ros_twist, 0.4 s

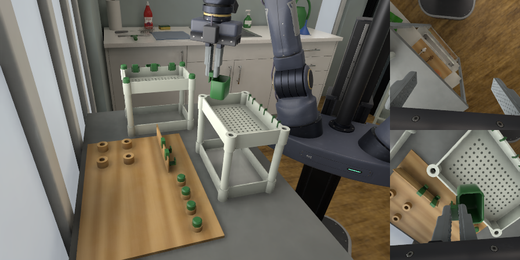R 408 -357 295, 0 0 -100, -9 100 0, 10. L 366 90 292, 0 0 -100, 0 100 0, 110. Base. Camera 991 -99 506, -76 -39 -52, -48 88 4

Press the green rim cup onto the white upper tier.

right_twist: {linear: {x: -0.068, y: 0.134, z: 0.011}, angular: {x: 0.01, y: -0.01, z: 0.71}}
right_gripper: {position: 0.000}
left_twist: {linear: {x: 0.000, y: 0.000, z: 0.000}, angular: {x: 0.00, y: 0.00, z: 0.00}}
left_gripper: {position: 0.110}
cmd_vel: {linear: {x: 0.000, y: 0.000}, angular: {z: 0.000}}
